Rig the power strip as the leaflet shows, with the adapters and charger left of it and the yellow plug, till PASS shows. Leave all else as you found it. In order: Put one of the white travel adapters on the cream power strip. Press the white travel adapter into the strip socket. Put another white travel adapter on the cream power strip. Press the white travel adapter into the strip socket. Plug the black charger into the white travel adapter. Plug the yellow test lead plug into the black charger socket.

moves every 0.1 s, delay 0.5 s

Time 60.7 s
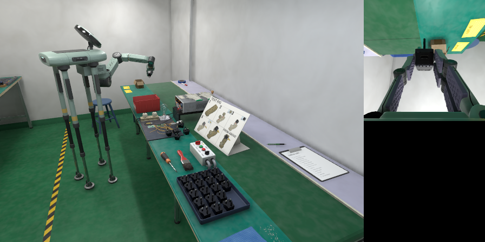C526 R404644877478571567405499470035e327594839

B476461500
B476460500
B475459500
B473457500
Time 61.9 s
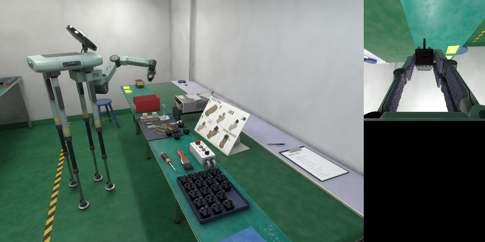C526 R414644819478571567405499470035e337594781

B471454500
B471453500
B472454500
B472454500
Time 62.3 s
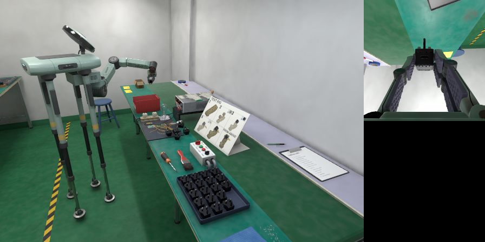C526 R419643792478571567405499470035e341594758

B472454500
B473455500
B473455500
B473457500
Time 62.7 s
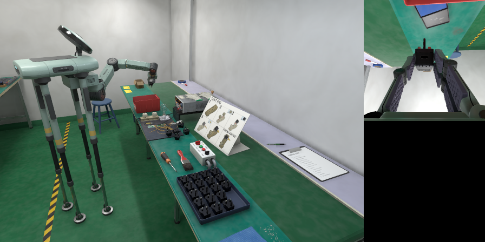C526 R422644772478571567405499470035e345594735

B474459500
B475459500
B476460500
B477462500
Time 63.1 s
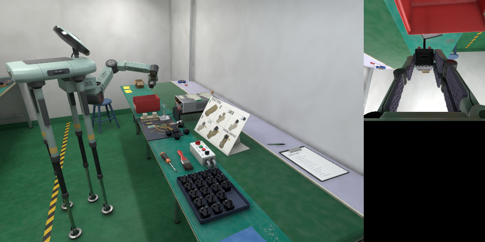C526 R426644750478571567405499470035e349594713

B478464500
R500500500 B478465500
B479467500
B480468500
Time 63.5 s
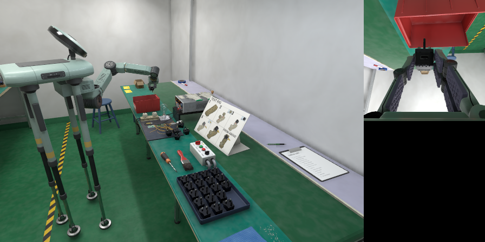C526 R430644730478571567405499470035e353594692

B482471500
B484473500
B485475500
B486477500
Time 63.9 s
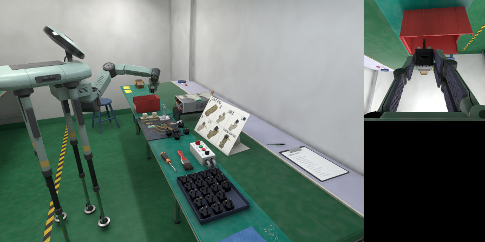C526 R433644712478571567405499470035e356594675

B487479500
B489481500
B490484500
B491486500
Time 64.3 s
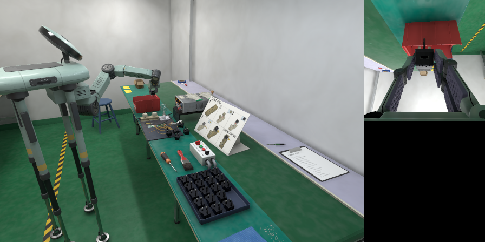C526 R435644699478571567405499470035e358594661

B493489500
B495491500
B496494500
B497496500
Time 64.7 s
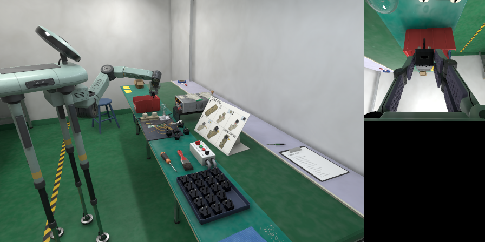C526 R437644689478571567405499470035e360594652

hold
hold
hold
hold
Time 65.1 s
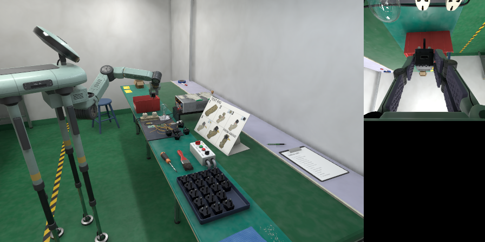C526 R438644685478571567405499470035e361594647

hold
R502510500
R504522500
R506535501
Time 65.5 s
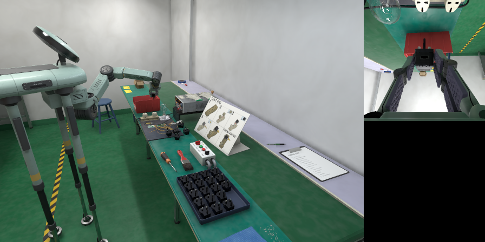C526 R437644684478571567405499470035e361594647

R506541501500501500500
R504540500
R502534500
R501524499
R500517500
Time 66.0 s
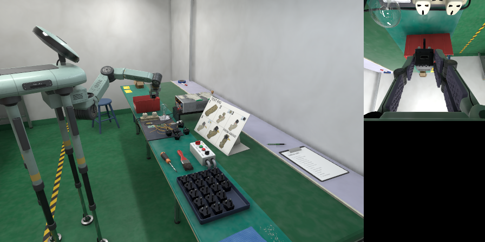C526 R439650684478571567405499470035e363598648

R500508500
hold
hold
R497507499
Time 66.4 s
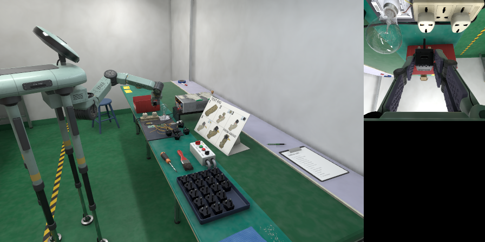C526 R440666685478571567405499470035e365604651

R495514498500499500500
R496518498
R499515499500499499500
R500509499
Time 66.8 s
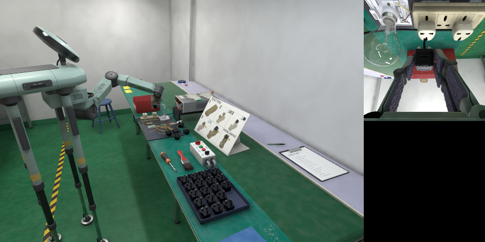C526 R440669684479571567404499470035e365605651

hold
hold
hold
R499504501
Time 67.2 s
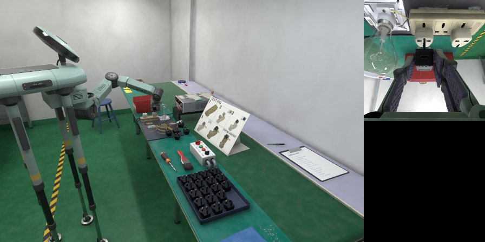C526 R439675684478571567405500469035e365608652

R499508502
R499507501
hold
hold
R500504501
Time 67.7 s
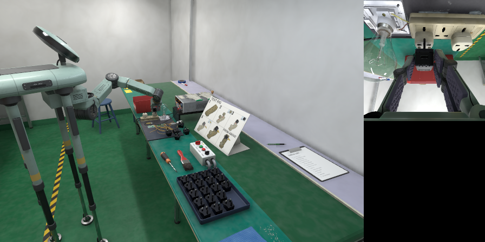C526 R439677684478571567405500469035e365609652

hold
R500500501
R500496501
hold
R500497500
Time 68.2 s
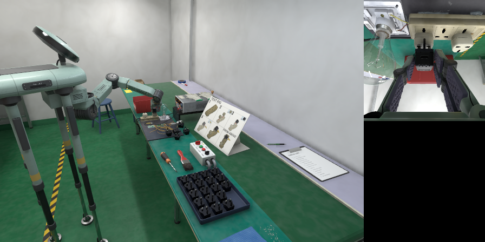C526 R439677684478571567405500469035e366609652

hold
hold
R500504499499501500500
R500507499
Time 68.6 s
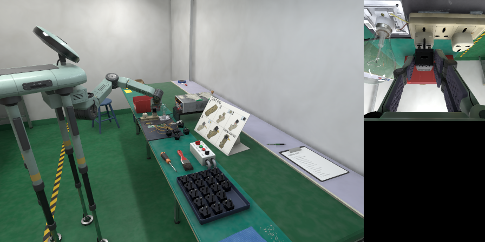C526 R439676684478571567405500469035e365609652

R500506500
R500504500499500499500
hold
hold
R500500501
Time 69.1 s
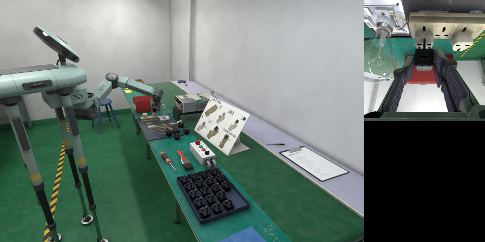C526 R439677684479572566405500470035e365609653

R500496502
hold
R500497500
hold
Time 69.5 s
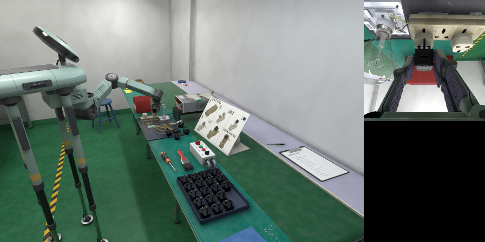C526 R439677684479572566405500470035e365609653

hold
R500504500
R501508500501499501500
R501507500
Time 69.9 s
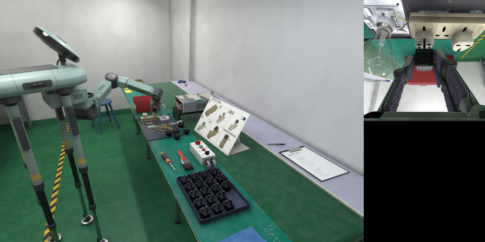C526 R438676684480573566405500470035e364608653

R501505500500500500500
R500504500e496506503
Re496506503
hold
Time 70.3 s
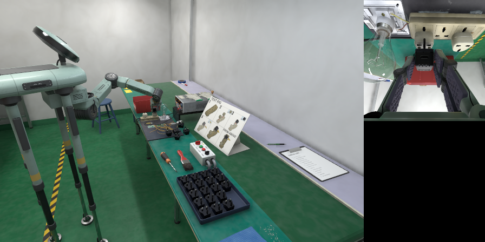C526 R439677684478571566405500469035e365609653

hold
R501500500
R501496500
hold
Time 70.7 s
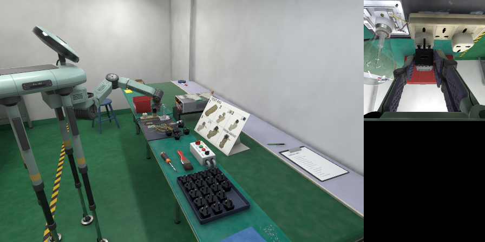C526 R439677684478571567405500469035e365610653

R500497500
hold
hold
R500505500
R500508500
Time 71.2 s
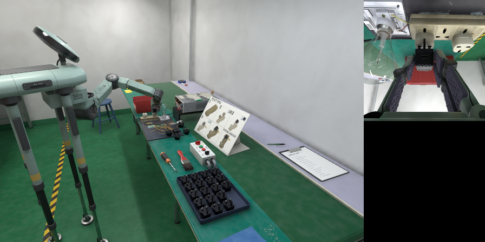C526 R439676684479572566405500469035e365610653

R500507500
hold
hold
R499500500498500500500
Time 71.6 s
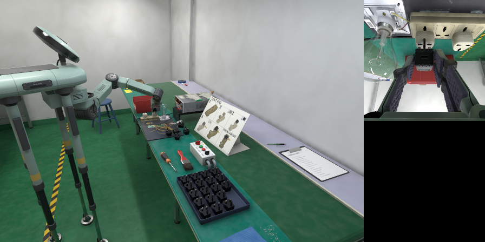C526 R439676684479572566405500469035e365610653

R498497500
R498496500
R499497500
hold
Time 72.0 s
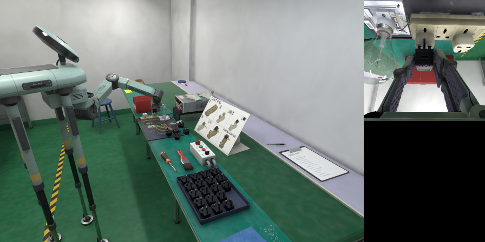C526 R439677684479571567405501469035e366610653

hold
R500504500499500499500
R500507500
R500506500
